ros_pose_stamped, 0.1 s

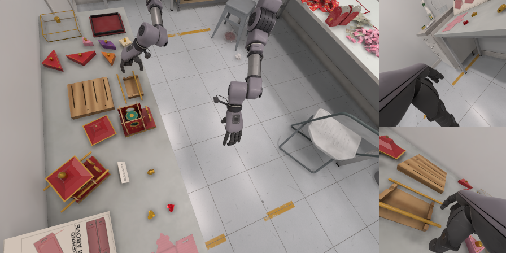R 233 -462 844, 0 0 -100, 5 -100 0, 50, tips 15 3 124, 25 92 126, 5 43 75, -11 40 66, -27 37 59. L 609 -14 814, 0 0 -100, -100 0 0, 96, tips 15 12 123, 26 -105 124, 5 -106 125, -16 -106 122, -40 -102 103. Base. Camera 916 -295 1570, -41 13 -90, 9 99 10
right_pose: {position: {x: 0.2332, y: -0.4623, z: 0.8442}, orientation: {x: -1.000, y: -0.025, z: 0.000, w: 0.001}}
right_gripper: {position: 0.0502}
right_thumb: {thumb_x: 0.0150, thumb_y: 0.0026, thumb_z: 0.1243}
right_index: {index_x: 0.0246, index_y: 0.0923, index_z: 0.1258}
right_middle: {middle_x: 0.0050, middle_y: 0.0433, middle_z: 0.0747}
right_ring: {ring_x: -0.0113, ring_y: 0.0401, ring_z: 0.0661}
right_little: {little_x: -0.0270, little_y: 0.0374, little_z: 0.0594}
left_pose: {position: {x: 0.6092, y: -0.0145, z: 0.8144}, orientation: {x: -0.707, y: 0.707, z: 0.000, w: 0.000}}
left_gripper: {position: 0.0960}
left_thumb: {thumb_x: 0.0150, thumb_y: 0.0120, thumb_z: 0.1231}
left_index: {index_x: 0.0259, index_y: -0.1054, index_z: 0.1244}
left_middle: {middle_x: 0.0050, middle_y: -0.1062, middle_z: 0.1253}
left_ring: {ring_x: -0.0161, ring_y: -0.1063, ring_z: 0.1217}
left_little: {little_x: -0.0397, little_y: -0.1020, little_z: 0.1032}
base: {forward: 0.0000, left: 0.0000, turn_left: 0.000}

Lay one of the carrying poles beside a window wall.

right_pose: {position: {x: 0.2328, y: -0.4630, z: 0.8407}, orientation: {x: -1.000, y: 0.009, z: 0.001, w: 0.000}}
right_gripper: {position: 0.0388}
right_thumb: {thumb_x: 0.0150, thumb_y: 0.0115, thumb_z: 0.1137}
right_index: {index_x: 0.0236, index_y: 0.0833, index_z: 0.1167}
right_middle: {middle_x: 0.0050, middle_y: 0.0430, middle_z: 0.0752}
right_ring: {ring_x: -0.0114, ring_y: 0.0403, ring_z: 0.0666}
right_little: {little_x: -0.0272, little_y: 0.0377, little_z: 0.0601}
left_pose: {position: {x: 0.6093, y: -0.0142, z: 0.8143}, orientation: {x: -0.707, y: 0.707, z: 0.000, w: 0.000}}
